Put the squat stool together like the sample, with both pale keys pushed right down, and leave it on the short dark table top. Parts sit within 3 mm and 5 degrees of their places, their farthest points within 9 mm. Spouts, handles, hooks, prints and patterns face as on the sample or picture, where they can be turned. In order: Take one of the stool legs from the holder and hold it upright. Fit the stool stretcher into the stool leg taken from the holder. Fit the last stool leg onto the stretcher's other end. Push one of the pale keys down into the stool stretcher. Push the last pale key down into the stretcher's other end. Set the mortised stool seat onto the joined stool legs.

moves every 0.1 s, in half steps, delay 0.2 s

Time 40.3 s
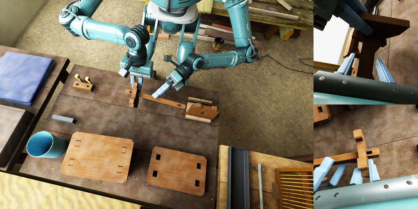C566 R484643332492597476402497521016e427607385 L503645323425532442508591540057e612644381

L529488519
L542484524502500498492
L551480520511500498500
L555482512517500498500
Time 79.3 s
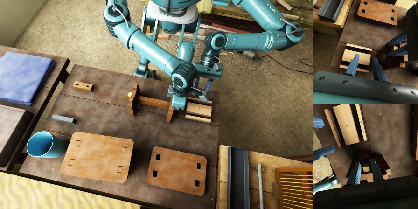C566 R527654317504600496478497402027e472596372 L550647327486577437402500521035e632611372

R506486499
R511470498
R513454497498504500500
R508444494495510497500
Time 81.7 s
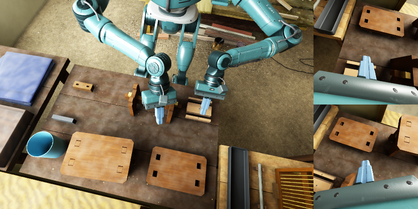C566 R505642292501580440404483476000e447594374 L553651301486576437402500521000e628610369

R471530475484530490500 L511510398
R470528477486530491500 L511508398496500499500
R470528477486530491500 L510506400
R472528479485528493500 L511502404
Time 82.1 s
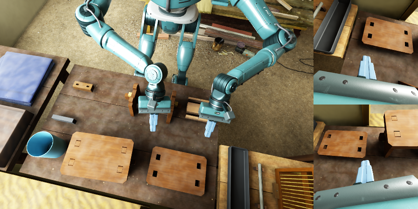C566 R498648287492573432401489500000e448599374 L555654279487575436402501521000e620612363

R476524480487524493500 L509502416498500500500
R483518486491518494500 L506500438
R490512492495512497500 L503502460
L502500480
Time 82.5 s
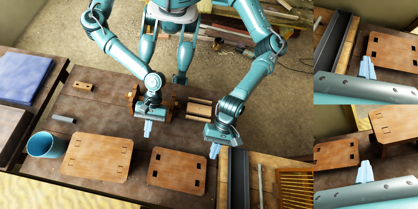C566 R493654283483567428402495519000e450604375 L557654261487575435402501521000e610611357

hold
hold
hold
R498500500 L500500500
hold
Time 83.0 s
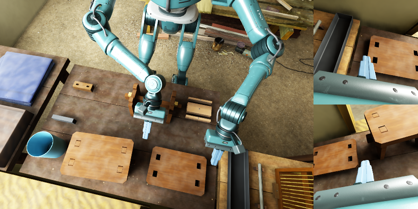C566 R493654282482566427402496521000e450605375 L558654259487575435402501521000e608611356

R500500500 L498500500
hold
hold
hold
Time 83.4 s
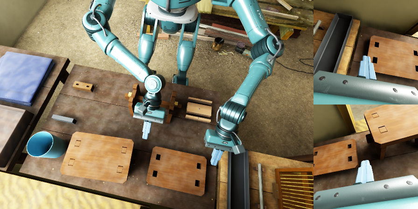C566 R492654282482566427402496521000e450605375 L558654259487575435402501521000e608611356

B504501500
B515505500
B527509500
B531510500
B523507500
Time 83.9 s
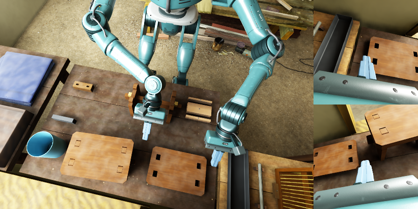C566 R493654278482566427402496521000e451605368 L558654255487574434402501521000e609611350

hold
hold
hold
hold
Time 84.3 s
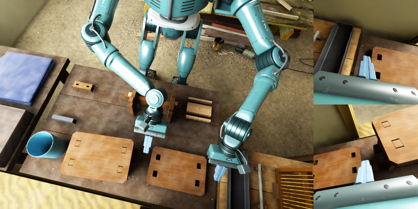C566 R494655269482566427402496521000e452605362 L559655246487575435402501521000e609611343

hold
hold
R500506498 L500506500
R501514496 L500512500
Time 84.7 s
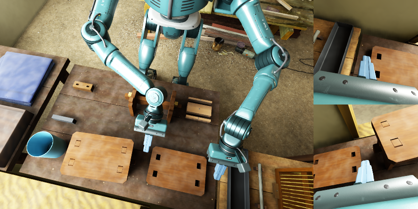C566 R494654270482566427402496521000e452605362 L559654246487575435402501521000e609611344

R501526494 L498522500
R500532492498500500500 L498530500
R501538488 L500534500
R501538486498500502500 L498534500
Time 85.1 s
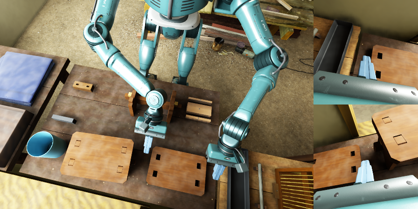C566 R494659269482566427402496521000e454607362 L558659246487575435402501521000e608613344

R500534482 L496532501498500500500
R497530475 L496528501
R500526473 L496524501
R501524476 L493522503
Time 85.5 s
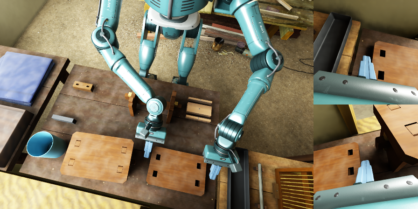C566 R493667264481565426402495521000e460611363 L558666246487574434402501521000e607616344

R504516482 L491516502
R508508490 L489508502
R512504494 L487502503
R513502497 L485500505
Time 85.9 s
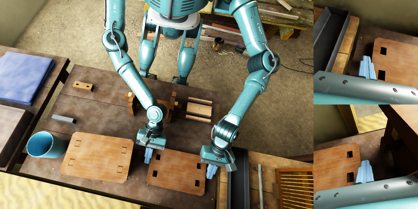C566 R494670260481565426402495521000e468613363 L556669247487574434402501521000e605618344

R515502497 L483500504
R519502498 L479500503
R523502499 L476500505
R523502497 L474500504
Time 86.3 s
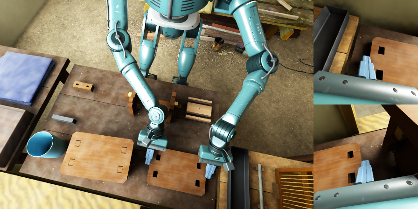C566 R495670260480565426403494522000e471613363 L555669247489574434402503519000e604618344

R523502497501496496500
R525502499
hold
hold
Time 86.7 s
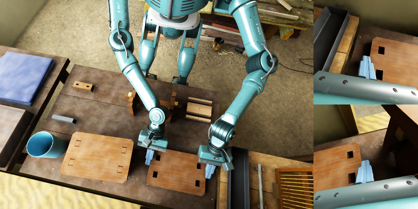C566 R495670259479565427403494523000e472613363 L555669247490574434402503519000e604618344

R526496504 L475496509
R526490510 L477490513
R527474516 L477474519
R524456522 L475458527
R519440527497494495500 L470442532
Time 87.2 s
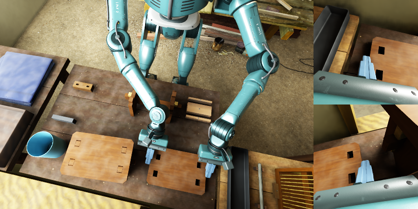C566 R495669261479565427403494523000e468612362 L555668249490575434402503518000e606617345

R515432532 L465430535499506504500
R511424533497494493500 L461420536
R507420534 L459418538499506504500
R505418534497494493500 L459416538
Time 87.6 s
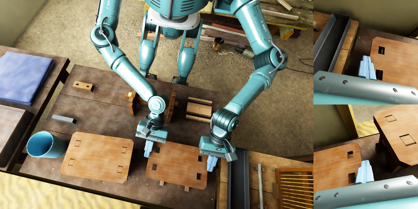C566 R493656268479565427403495523000e455606362 L554655255491574434402504519000e611613345

R504420536 L458418540499506504500
R503428542497496493500e453464510 L457426546500506502500
R501442549e452470514 L455438555
R499460561497494493500e447480519 L452456567500506502500
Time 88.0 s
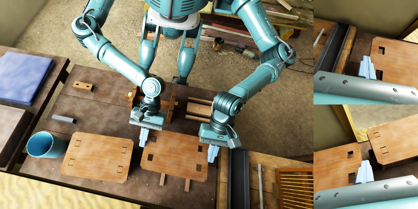C566 R489641276480565427403497523000e443598364 L550639263492574434402506519000e613608345

R496476571495494493500 L450472575500506502500e502492498
R493484576 L449482583500506502500e500494498
R493488578497494493500 L448486587500506502500
R492492580497494493500 L447490589500506502500
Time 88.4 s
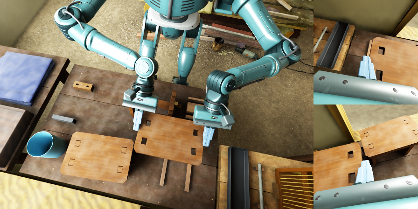C566 R484637290481565427403498524000e430596369 L544632277494574433402508519000e615605345

R492494582495494493500 L447490589500508502500
R492494582496494491500 L447492591500508502500
R492492580e457500537 L449492589
R492492580497494493500e459498538 L449492589500506502500
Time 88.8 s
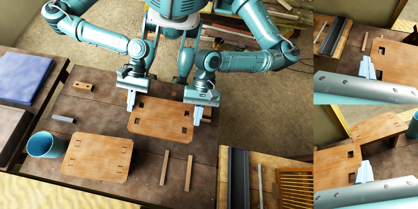C566 R478637308483565426403501524000e418597377 L537631294495574432402511519000e612606344

R493494578497494493500e460498540 L450492587e463492481
R495498567498494491500e467502536 L454496576e467478482
R503500552e475504529 L460498561501508504500e473474484
R509504533 L468506542e482484490
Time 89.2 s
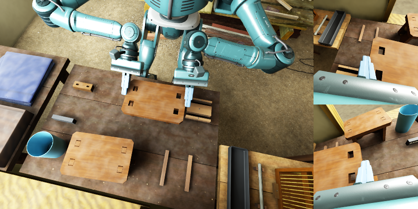C566 R472637324484565426403503524000e409597386 L531630311497573432403513518000e606604341

R515504516 L473508527e489486493
R519504506 L478508516e493490496
L479504510e497490497
R520496500
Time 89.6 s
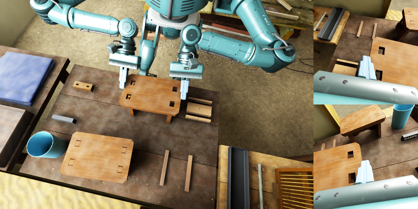C566 R470639329484566426403504525000e407598389 L529632316497574432403514519000e604601339

R521494499
hold
hold
hold
R524496503 L483502513499506504500e497498497
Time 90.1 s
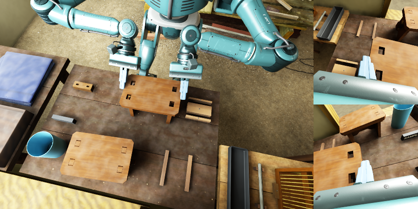C566 R470640329484566426403503525000e407598389 L529632316497574432403513519000e604600339

R525502506495492493500 L484504515e495490497
R525504508 L484504517501506504500e495486497
R523502505497492493500 L482504514e497490497
R522498501 L483506513501506504500e497494497
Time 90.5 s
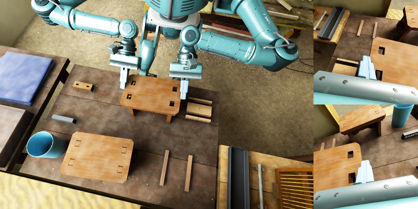C566 R471642331485566426403504524000e407600390 L530634317498574432403515518000e604598339

R522500501 L481506510
R521500499 L482504508
R523500499 L482506508
R523498499
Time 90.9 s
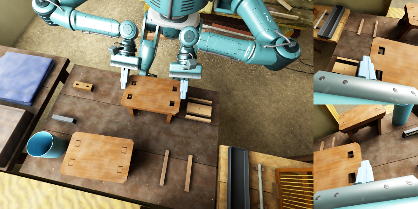C566 R471643331485566426403505524000e407600390 L530635317499574432403515518000e604598339

R523496499497494493500 L482502508
R523494499 L482502506
R523498499 L482502506
R523502499 L482506508
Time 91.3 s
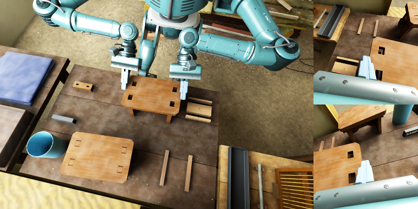C566 R471644331485566426403505524000e407601390 L530636317499574432403515518000e604598339

R521506499 L479510510
R520506500498492498500 L480512508503508507500
R518506500500492500500 L478514507502508509500
R518504500500494502500 L479514510502506511500
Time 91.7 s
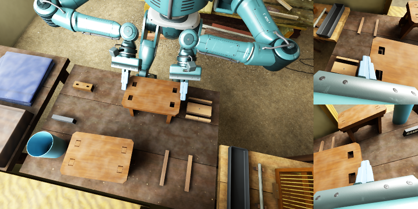C566 R471645331485565426403505524000e407602390 L530638317498574432403515518000e605599339

R518504500500494502500 L480510508501506513500
R521504499 L482506506502506511500
R523504499500494498500 L482504506502506509500
R523504499500494498500 L484502507502506509500
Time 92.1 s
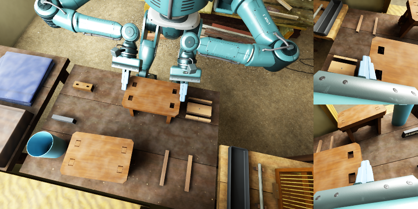C566 R471645331483565426403501524000e408602389 L530641318495574433402511519000e607601340

R525504499500492498500 L486502507
R527504498500492498500 L486506507502504509500
R525504497500492500500 L484510507502504511500
R523508499500492502500 L482520508502506511500
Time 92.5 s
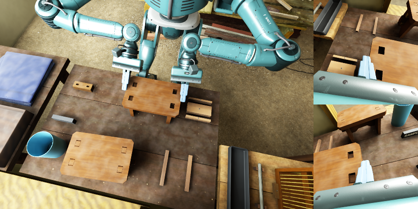C566 R472645331481565427403499524000e409602387 L531641317494574433402509518000e608601341

R520510500502492502500 L479518510501508513500
L479512510
L479506510503506507500
hold
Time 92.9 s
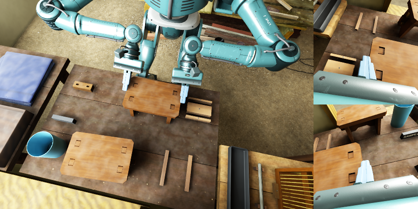C566 R472647331479565427403495523000e410602386 L531645317491574433402505518000e610604342

hold
R523500499 L482504508
R521504499 L480506508
R521510499 L480512508
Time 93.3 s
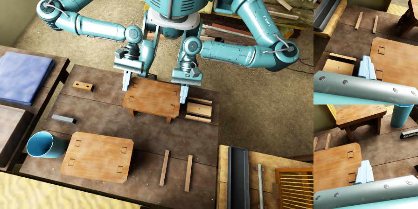C566 R472647331479565427403494523000e410602386 L531645317491574433402505518000e610604342

R521514499 L480516508
R521518499 L480520508
hold
R519514498 L480518508
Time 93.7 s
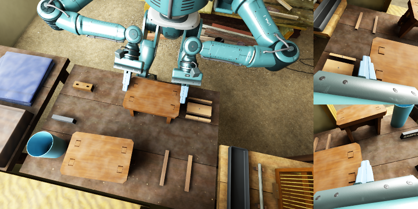C566 R472647331479564426403495524000e410603386 L531645317491573432402504518000e610604342

R516510500 L482512508
R512506501 L486508507
R506500501 L495502505
R493494505 L508498502
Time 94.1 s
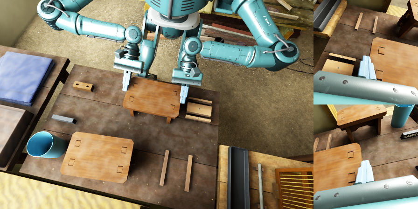C566 R472647331480564426403496523000e410603387 L531645317490573432402504518000e611604342

R476486507500496498540e473480529 L523488499503504503540
R460468512500498500540e464470541 L541468493502502500540
R452452512500500500540e460464550 L547452490502500500540
R448436511500500500540e463458555 L552436489500500500540
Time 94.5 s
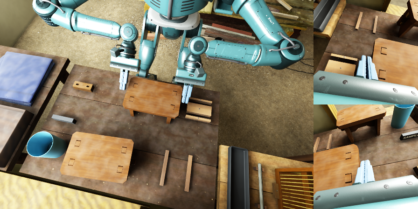C566 R467644332482565426402497520009e405599393 L536642317488574434402503521012e617602345

R448432511500500500540e464458560 L552430489500500500540
R459444509500500500540 L541442491500500500540
R472460506500500500534 L526460494
R485480503 L513482497
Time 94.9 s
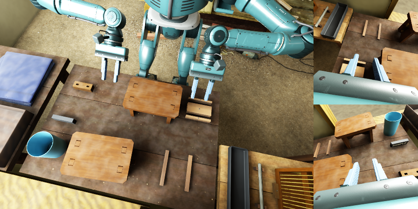C566 R456630334483565426402497520045e397591405 L546628315487574434402502521048e628594352

hold
hold
hold
hold
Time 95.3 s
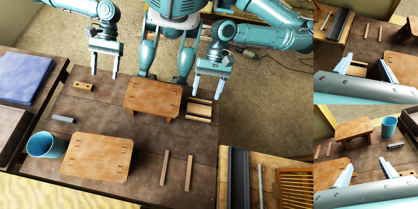C566 R455627335483565426402497521070e396590407 L548626314488574434402502521070e630593353

hold
hold
hold
L502502500
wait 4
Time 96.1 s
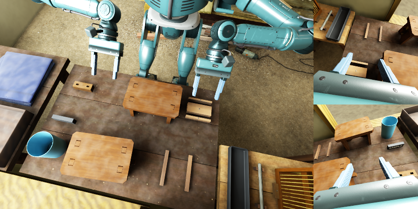C566 R455628335483565426402497521070e396590407 L548626314488574434402502521070e630593353

hold
hold
hold
hold
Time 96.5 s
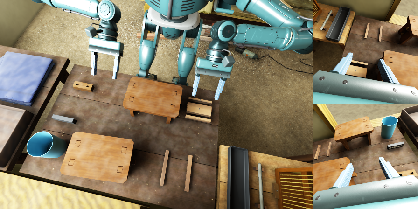C566 R455628335483565426402497521070e396590407 L548626314488574434402502521070e630593353

hold
hold
hold
hold
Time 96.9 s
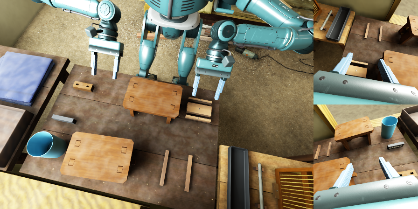C566 R455628335483565426402497521070e396590407 L548626314488574434402502521070e630593353

done
